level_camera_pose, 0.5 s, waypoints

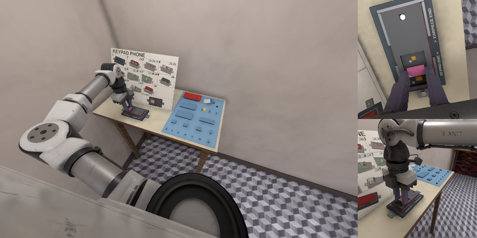R -295 495 505, 3 100 -2, -35 0 -94, 25. Camera 530, 0 77 64, 100 0 0
R426624376503600498465500406025

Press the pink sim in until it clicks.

R426623376504600498465499406029
